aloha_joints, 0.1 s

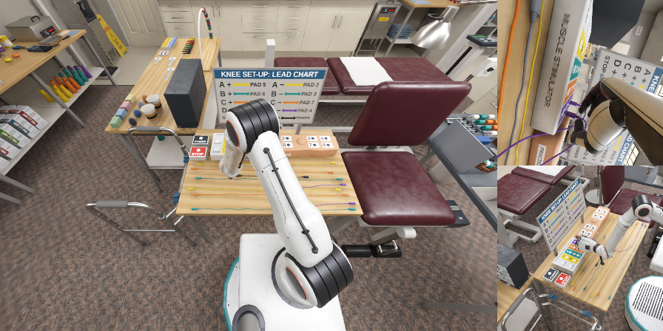R joints -30 50 110 76 -73 -69, 709 113 103, 49 -78 -39, 86 50 6, 5, tips 24 48 155, 25 86 157, 8 61 105, -14 57 94, -30 56 85. Torso joints 567. Base. Head 0 54. Camera 15 158 864, 58 0 -81, 0 -100 0
[-0.523, 0.880, 1.913, 1.328, -1.270, -1.212, 0.04, 0.024, 0.048, 0.155, 0.025, 0.086, 0.157, 0.008, 0.061, 0.105, -0.014, 0.057, 0.094, -0.030, 0.056, 0.085, 0.567, 0.000, 0.000, 0.000, 0.001, 0.951]

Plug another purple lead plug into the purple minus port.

[-0.521, 0.882, 1.910, 1.328, -1.270, -1.213, 0.02, 0.024, 0.051, 0.155, 0.025, 0.083, 0.157, 0.008, 0.061, 0.105, -0.014, 0.057, 0.094, -0.030, 0.056, 0.085, 0.567, 0.000, 0.000, 0.000, 0.000, 0.951]
